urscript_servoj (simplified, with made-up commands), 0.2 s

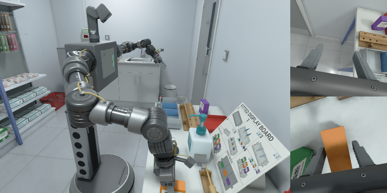R joints 67 60 -72 67 -69 -10 -89, 578 -563 70, 26 1 -97, 2 -100 0, 58. L joints 115 96 -100 122 -63 -14 -67, 472 550 289, 70 0 -72, 0 -100 0, 65. Torso joints 790. Base. Camera 544 -998 607, -15 91 -38, 99 17 1
right: servoj([1.1760, 1.0441, -1.2581, 1.1706, -1.1999, -0.1760, -1.5480])
right: rq_move(121)
left: servoj([2.0057, 1.6730, -1.7516, 2.1267, -1.1083, -0.2361, -1.1776])
left: rq_move(104)
set_torso([0.790])
set_base([0.000, 0.000, 0.0000])

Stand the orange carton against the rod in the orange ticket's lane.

right: servoj([1.1621, 1.0439, -1.2585, 1.1699, -1.1803, -0.1751, -1.5515])
right: rq_move(124)
set_base([0.000, 0.000, -0.0002])
